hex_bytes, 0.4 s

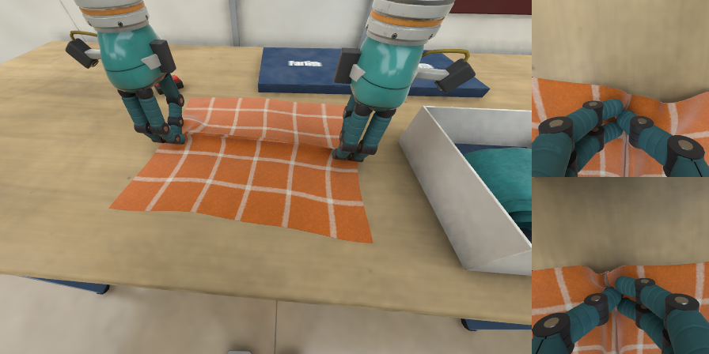R 124 207 218, 0 100 -1, -16 -1 -99, 0, tips 0 -8 146, 12 3 147, -12 4 147. L -154 207 258, 0 100 0, 16 0 99, 0, tips 0 6 146, 12 -6 147, -12 -5 147. Base. Head 5 52. Camera 231, 0 78 62, 100 0 0

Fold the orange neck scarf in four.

7F880766A8047FD7E3FFF80080080080080080080080080080580466A800800800FFF800800800800800800800800800800800800800800
